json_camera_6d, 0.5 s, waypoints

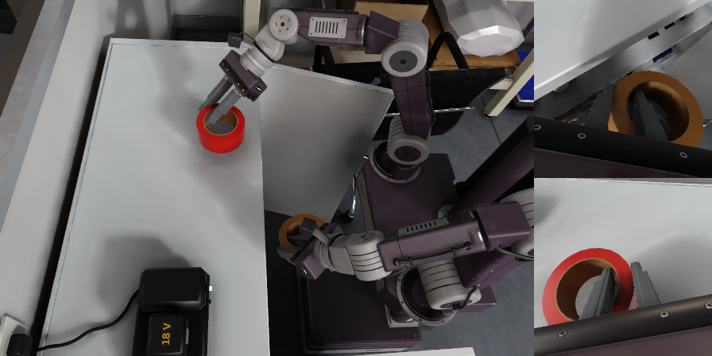R -137 -153 957, -68 66 31, -53 -74 41, 25. L 48 153 902, -47 10 88, 68 -60 43, 26. Camera 1147, 8 -52 -85
{"right": {"position": [-0.137, -0.153, 0.957], "rotation": [-0.502, -0.118, -0.857, -0.531, -0.740, 0.413], "gripper": 0.025}, "left": {"position": [0.048, 0.153, 0.902], "rotation": [-0.566, -0.796, -0.214, 0.679, -0.597, 0.427], "gripper": 0.026}}

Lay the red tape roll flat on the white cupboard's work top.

{"right": {"position": [-0.160, -0.142, 0.985], "rotation": [-0.494, -0.151, -0.856, -0.501, -0.755, 0.422], "gripper": 0.001}, "left": {"position": [0.049, 0.153, 0.902], "rotation": [-0.566, -0.796, -0.214, 0.679, -0.598, 0.426], "gripper": 0.000}}
